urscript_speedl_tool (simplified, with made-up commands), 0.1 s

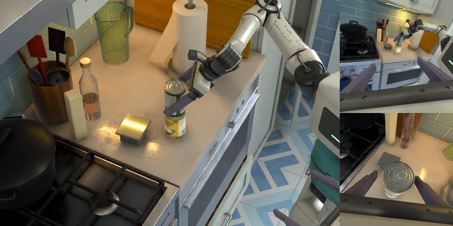R 0 1244 1334, -65 75 11, 15 -1 99, 113. L 314 1141 869, -56 28 78, 71 -33 63, 128. Camera 1399, 0 70 71, 100 0 0

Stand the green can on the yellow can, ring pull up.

right: speedl(in_tool([0.000, 0.000, 0.000, 0.00, 0.00, 0.00]), a=5)
right: rq_move(30)
left: speedl(in_tool([0.000, 0.000, 0.000, 0.00, 0.00, 0.00]), a=5)
left: rq_move(0)
